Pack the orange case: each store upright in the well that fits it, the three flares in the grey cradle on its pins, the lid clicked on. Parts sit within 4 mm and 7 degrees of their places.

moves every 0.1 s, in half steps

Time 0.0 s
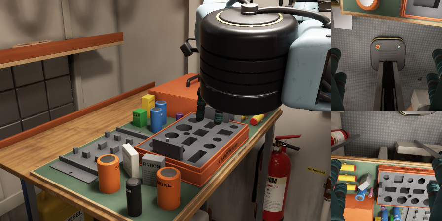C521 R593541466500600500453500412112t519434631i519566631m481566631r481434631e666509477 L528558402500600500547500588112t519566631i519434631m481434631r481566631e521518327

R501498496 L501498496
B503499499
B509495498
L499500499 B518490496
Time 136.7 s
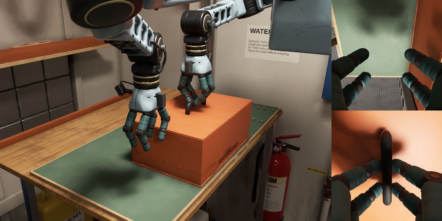C521 R523577469503600500582498443007t518488630i519512631m481512631r481489631e571510527 L489585420500600500556500583044t519530631i519470631m481470631r481530631e481498350

R503520500
R503524500
R503526500t500523487m500464475
R503528500
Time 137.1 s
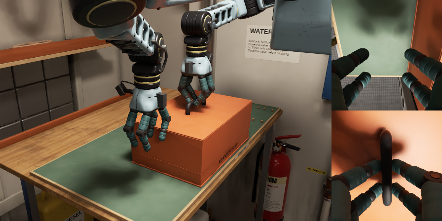C521 R523577469502600500582498443007t518488629i519511630m481512630r481489631e570511526 L489585420500600500556500583044t519530631i519470631m481470631r481530631e481498351

hold
R503518500
R503512500
R503510500
hold
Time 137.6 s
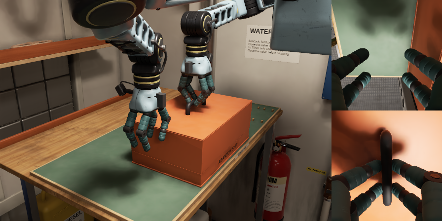C521 R523577469502600500582498443007t518488629i519512630m481512630r481489631e571511526 L489585420500600500556500583044t519530631i519470631m481470631r481530631e481498351

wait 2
R503504500
R503498500
R503492500
R503490500
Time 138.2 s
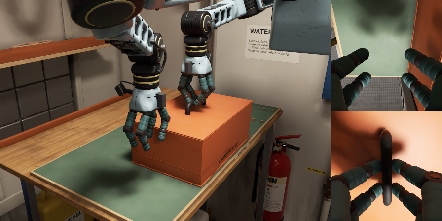C521 R523577469503600500582498443007t518488629i519512631m481512630r481489631e571511526 L489585420500600500556500583044t519530631i519470631m481470631r481530631e481498351

hold
hold
hold
R503494500t500512495i500479490m500479490r500521490
Rt500501500i500501500m500501500r500501500
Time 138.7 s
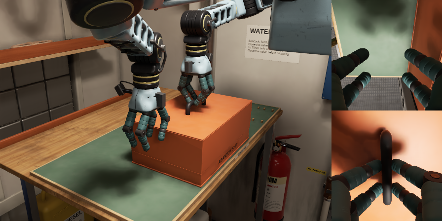C521 R523577469503600499582497443008t518488630i519512631m481512631r481488631e571511527 L489585420500600500556500583044t519530631i519470631m481470631r481530631e481498350

Rt500498500i500502500m500502500r500498500
Rt500496500i500504500m500504500r500496500
Rt500493500i500507499m500506499r500492499
Rt500492501m500507500r500492500
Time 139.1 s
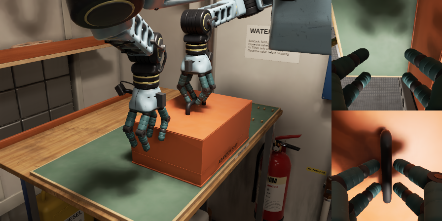C521 R523576469503600500582498443016t518484630i519516631m481516631r481484631e571510527 L489585420500600500556500583044t519530631i519470631m481470631r481530631e481498350

Rt500496501i500505500m500505500r500494500
Rt500498501
R505494504r500499500
R510482507
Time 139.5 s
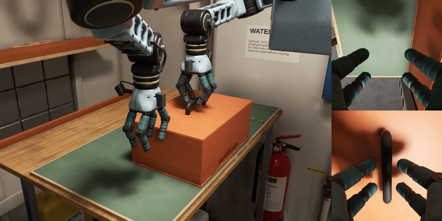C521 R523576469503600500582498443026t518479631i519521631m481521631r481479631e571510527 L489585420500600500556500583044t519530631i519470631m481470631r481530631e481498350

R517460520t500488500i500512500m500512500r500488500
R526434532t500480500i500520500m500520500r500481500e529462531
R534414545i500518500m500518500e541452539
R538398553e550444544
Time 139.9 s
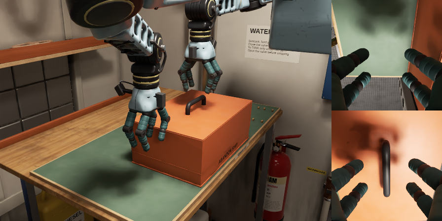C521 R526566474502600500582498443060t518461631i519537631m481537631r481463631e575506531 L489585420500600500556500583044t519530631i519470631m481470631r481530631e481498351

R540400554
R538408550
R531426540
R523446529
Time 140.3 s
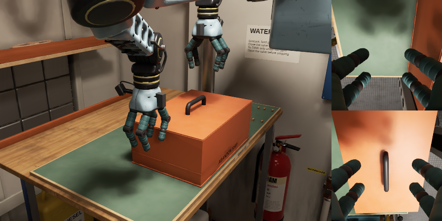C521 R532552481502600499582498443065t518459631i519540631m481540631r481460631e583498537 L489585420500600500556500583044t519530631i519470631m481470631r481530631e481498351

R516466519
R509480509
hold
hold
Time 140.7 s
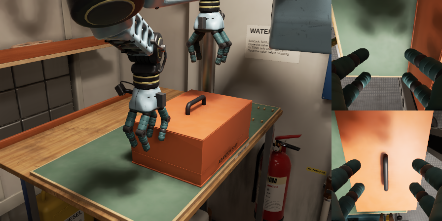C521 R533549483502600500582498443065t518459631i519540631m481540631r481460631e585496538 L489585420500600500556500583044t519530631i519470631m481470631r481530631e481498351

hold
hold
hold
hold
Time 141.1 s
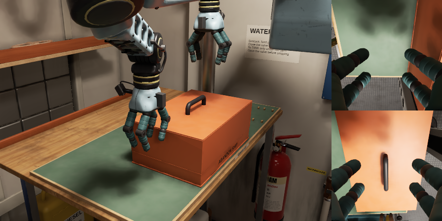C521 R533548483503600500582498443065t518459631i519540631m481540631r481460631e585496538 L489585420500600500556500583044t519530631i519470631m481470631r481530631e481498351

hold
hold
hold
hold
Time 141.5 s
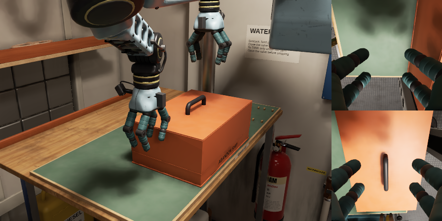C521 R533548483503600500582498443065t518459631i519540631m481540631r481460631e585496538 L489585420500600500556500583044t519530631i519470631m481470631r481530631e481498351

done
